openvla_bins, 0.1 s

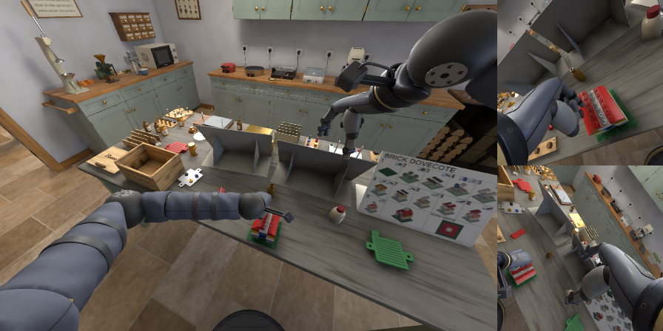R 204 -54 397, 0 74 68, -13 -67 73, 89, tips 15 -5 124, 24 99 125, 6 99 125, -10 40 66, -22 39 60. L 57 187 643, 1 73 68, -34 64 -69, 0, tips 21 -44 80, 16 -57 127, 6 -44 74, -10 -40 66, -22 -39 60. Base. Head 0 43. Camera 712, 0 -73 -68

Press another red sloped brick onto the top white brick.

128 128 128 128 128 128 236 128 128 128 128 128 128 128 128 128 128 128 128 128 128 128 128 128 128 128 128 128 0 128 128 128 129 137 127 128 128 128 128 128 128 128 128 128 128 128 128 128 128
